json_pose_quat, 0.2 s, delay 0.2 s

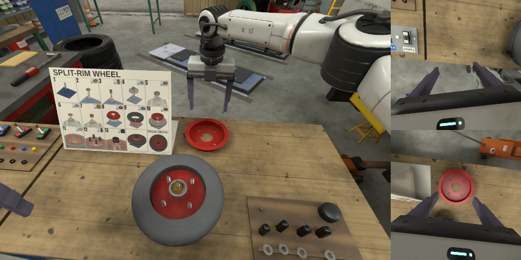R 612 -136 985, 0 0 -100, -27 -96 0, 105. L 329 361 1002, 0 0 -100, 1 -100 0, 104. Base. Camera 149 -13 1364, 68 -11 -72, -16 -99 0
{"right": {"position": [0.612, -0.136, 0.985], "rotation": [0.000, 0.990, -0.139, 0.000], "gripper": 0.105}, "left": {"position": [0.329, 0.361, 1.002], "rotation": [0.002, 1.000, 0.005, 0.000], "gripper": 0.104}, "base": [0.000, 0.000, 0.000]}

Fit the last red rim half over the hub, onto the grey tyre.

{"right": {"position": [0.612, -0.138, 0.908]}}
